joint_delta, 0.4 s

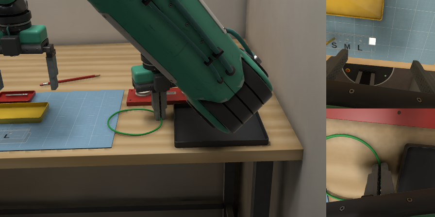R joints 25 32 -33 84 39 -91 4, 581 -321 12, 0 0 -100, 34 -94 0, 3. L joints 70 12 -96 94 70 -82 84, 499 -49 128, 0 0 -100, 0 -100 0, 110. Torso joints 834. Camera -321 -423 476, 89 9 -44, 8 -100 -4

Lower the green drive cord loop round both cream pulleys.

R504503504514500482515498 L500501500502500500501500
